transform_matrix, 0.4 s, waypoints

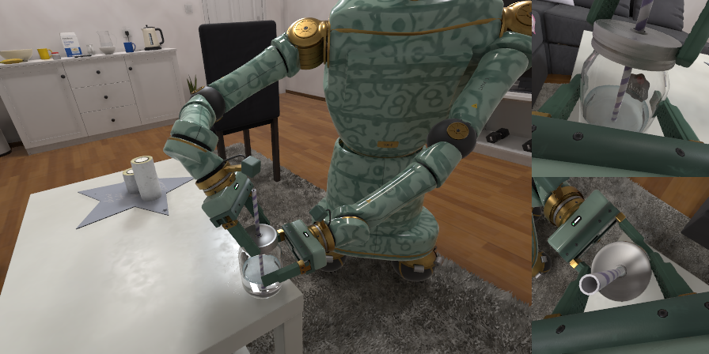R 634 -295 593, -1 49 -87, 100 0 -1, 72. L 634 -296 522, 52 -84 -14, -85 -53 0, 87. Camera 1059 -163 944, -86 -22 -46, -21 97 -6
right matrix: 0.011 1.000 -0.011 0.634 0.871 -0.004 0.491 -0.295 0.491 -0.015 -0.871 0.593; gripper: 0.072
left matrix: 0.075 -0.851 0.520 0.634 -0.115 -0.525 -0.843 -0.296 0.990 0.003 -0.138 0.522; gripper: 0.087

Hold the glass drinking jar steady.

right matrix: -0.265 0.950 -0.165 0.636 0.829 0.312 0.464 -0.294 0.492 -0.014 -0.870 0.595; gripper: 0.061
left matrix: 0.071 -0.860 0.506 0.632 -0.120 -0.511 -0.851 -0.296 0.990 0.000 -0.139 0.524; gripper: 0.077
